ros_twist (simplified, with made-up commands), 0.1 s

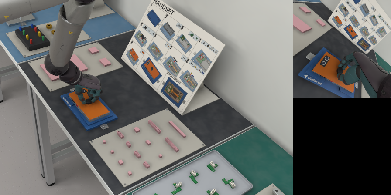R 451 9 42, -1 -1 -100, 100 -2 -1, 17, tips 14 30 124, 24 62 125, 6 62 124, -10 43 56, -22 42 51. Base. Camera -64 -952 979, 48 59 -64, 81 -58 7

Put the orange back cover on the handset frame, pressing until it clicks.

twist: {linear: {x: 0.000, y: 0.000, z: 0.000}, angular: {x: 0.00, y: 0.00, z: 0.00}}
gripper: {position: 0.021}
thumb: {thumb_x: -0.007, thumb_y: -0.024, thumb_z: 0.002}
index: {index_x: -0.007, index_y: 0.022, index_z: 0.002}
middle: {middle_x: 0.000, middle_y: 0.022, middle_z: 0.002}
ring: {ring_x: 0.000, ring_y: 0.000, ring_z: 0.000}
little: {little_x: 0.000, little_y: 0.000, little_z: 0.000}
cmd_vel: {linear: {x: 0.000, y: 0.000}, angular: {z: 0.00}}
